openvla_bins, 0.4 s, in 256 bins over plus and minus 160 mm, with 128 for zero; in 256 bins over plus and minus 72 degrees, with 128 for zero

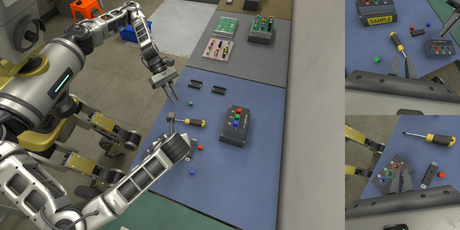R -13 101 673, -10 9 99, 96 -25 12, 7. L 10 -68 769, 48 86 18, -80 51 -32, 14. Base. Camera 1382, -4 -58 -81

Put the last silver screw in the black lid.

103 136 119 171 154 165 0 128 128 128 128 128 128 34 128 128 128
